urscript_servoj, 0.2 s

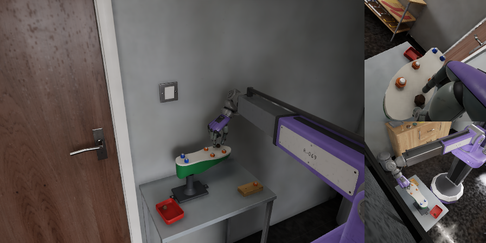R joints 14 87 269 34 -100 -109, 749 -71 211, 0 -1 -100, -12 99 -1, 12, tips 15 25 122, 16 71 123, 7 34 80, -9 30 75, -17 31 66. Torso joints 694. Base. Camera -53 488 755, 83 -39 -41, -43 -90 -2
servoj([0.2411, 1.5153, 0.269, 0.6006, -1.7418, -1.9003])
rq_move(221)
set_thumb([0.015, 0.025, 0.122])
set_index([0.016, 0.071, 0.123])
set_middle([0.007, 0.034, 0.080])
set_ring([-0.009, 0.030, 0.075])
set_little([-0.017, 0.031, 0.066])
set_torso([0.694])
set_base([0.000, 0.000, 0.0000])

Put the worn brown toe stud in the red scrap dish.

servoj([0.2616, 1.5135, 0.215, 0.6395, -1.4560, -1.5072])
rq_move(218)
set_thumb([0.015, 0.024, 0.122])
set_index([0.015, 0.071, 0.123])
set_middle([0.007, 0.034, 0.082])
set_ring([-0.009, 0.031, 0.078])
set_little([-0.017, 0.032, 0.068])
set_base([0.000, 0.000, -0.0002])
